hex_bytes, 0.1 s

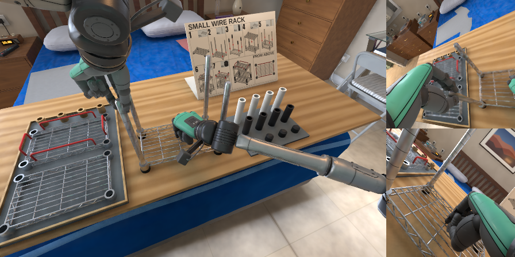R -54 451 389, -25 92 31, -59 -40 70, 0, tips 21 44 80, 17 50 125, 6 44 74, -10 40 66, -22 38 60. L -152 236 294, 0 100 -1, 71 -1 -70, 7, tips 16 -34 125, 24 -53 125, 6 -59 126, -10 -43 56, -22 -42 51. Base. Head 6 39. Camera 684, -1 73 68, 100 1 0

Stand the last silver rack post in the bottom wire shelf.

800800800800800800FFF8008008008008008008008008008008008008008008007F98018008017FEA29FFF800800800800800800800800800800800800800800800800800800800800
